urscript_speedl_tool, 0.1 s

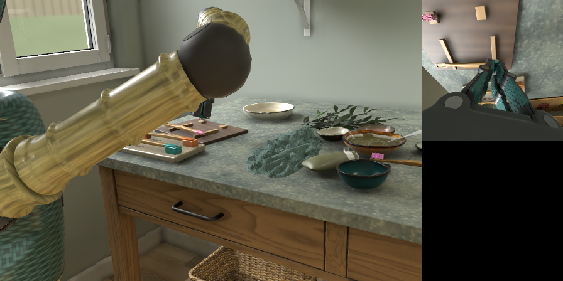R -43 242 1139, -20 98 -6, 34 1 -94, 8. Camera 327, -2 28 96, 100 6 0

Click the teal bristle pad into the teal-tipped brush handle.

speedl(in_tool([-0.160, -0.018, 0.035, 0.15, 0.05, 0.73]), a=5)
rq_move(254)
